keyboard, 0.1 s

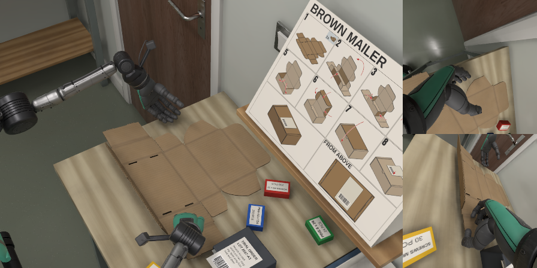R -55 1255 749, 0 100 1, -4 -1 100, 19, tips 17 23 106, 17 70 108, 6 44 75, -10 40 66, -21 39 60. L -78 1209 1188, 81 38 -44, 17 -88 -45, 80, tips 15 1 124, 21 -94 126, 4 -95 125, -13 -95 121, -27 -94 107. Base. Camera 2083, 0 74 67, 100 1 0

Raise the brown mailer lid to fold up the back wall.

R> x1 B 7 0 0.0
